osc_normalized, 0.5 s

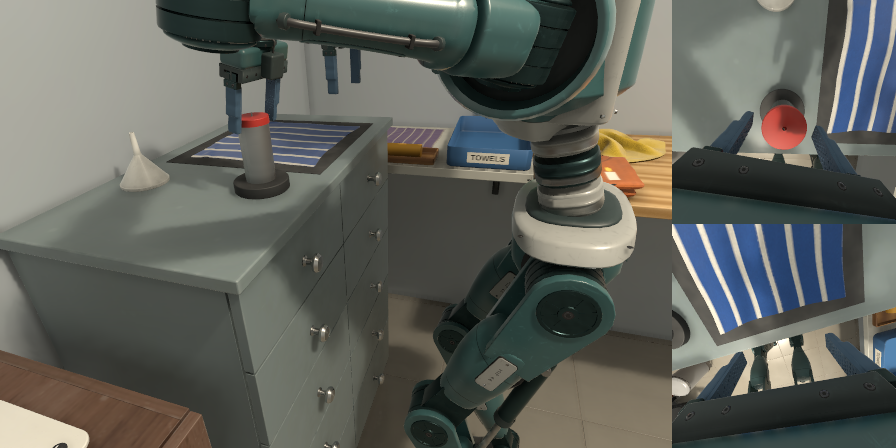R 401 -113 1088, 0 0 -100, 0 -100 0, 110. L 451 162 1078, 21 -1 -98, -11 -99 -1, 82. Base. Camera 15 760 1251, 39 -79 -47, -91 -41 -6

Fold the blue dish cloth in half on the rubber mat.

[0.000, 0.000, 0.000, 0.000, 0.000, 0.000, -1.00, 0.001, 0.001, 0.255, 0.000, 0.000, 0.000, -0.49, 0.000, 0.000, 0.000]
